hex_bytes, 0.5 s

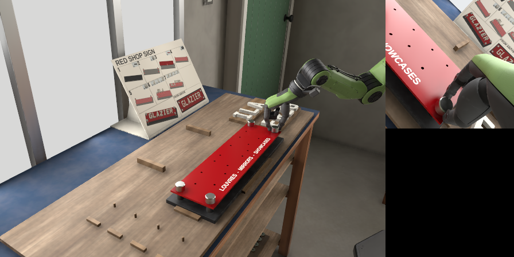R 281 512 1025, 0 100 0, -97 0 24, 6, tips 8 31 125, 20 60 126, 6 45 69, -10 42 62. Base. Camera 579, 0 45 89, 100 -1 0

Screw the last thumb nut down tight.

803800809800800800D7E7DE7218287CA8E182E800800800800800800800800800
